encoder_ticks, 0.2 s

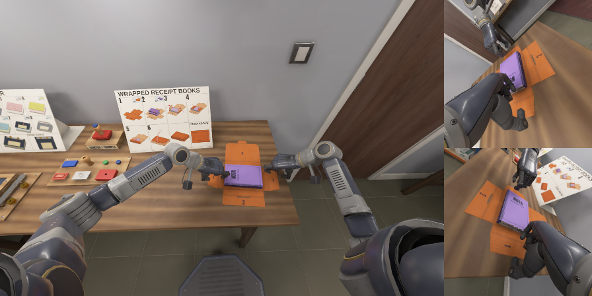R joints 70 39 -68 80 74 -81 -72, 460 -270 19, 3 7 -100, 39 92 7, 28, tips 16 17 107, 16 77 107, 6 44 74, -10 40 66, -22 40 59. L joints 34 52 -88 84 77 -55 -48, 457 -2 26, 8 -5 -100, -5 100 -5, 28, tips 16 -17 106, 16 -76 107, 6 -44 74, -10 -40 67, -22 -39 60. Torso joints 614. Base. Head -4 50. Camera 110 -6 651, 64 -5 -77, -7 -100 0
2841,2488,1275,2953,2894,1121,1229,28,16,17,107,16,77,107,6,44,74,-10,40,66,-22,40,59,2439,2641,1045,2998,2922,1428,1503,28,16,-17,106,16,-76,107,6,-44,74,-10,-40,67,-22,-39,60,614,0,0,2048,2002,2617

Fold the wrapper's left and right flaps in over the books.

2842,2488,1275,2954,2894,1121,1230,28,16,18,106,16,77,107,6,44,74,-10,40,65,-21,40,59,2403,2652,1103,2881,3000,1406,1449,28,17,-17,106,16,-76,107,6,-44,74,-10,-40,67,-21,-38,59,614,0,0,2048,2002,2616
